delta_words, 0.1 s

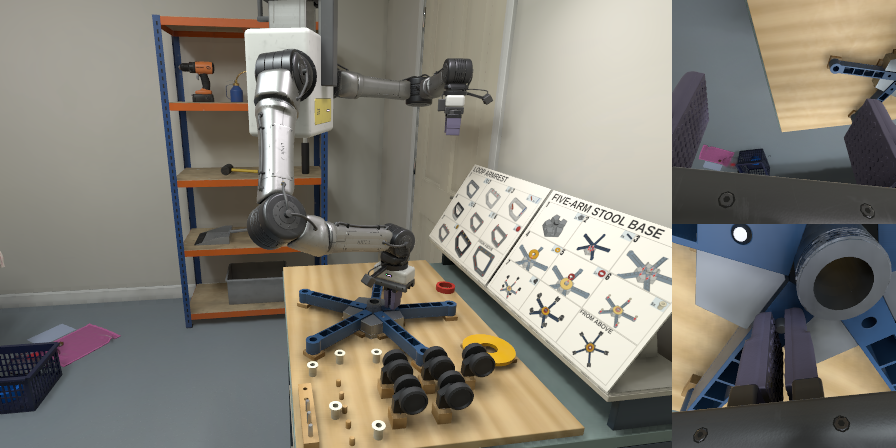R 154 514 988, 1 100 1, -81 0 58, 6. L 363 94 1327, 0 100 0, -20 0 -98, 94. Base. Camera 1406, 0 29 96, 100 -1 0

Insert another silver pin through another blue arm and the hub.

R tipaway 0 open 14 L right 0 B500500500
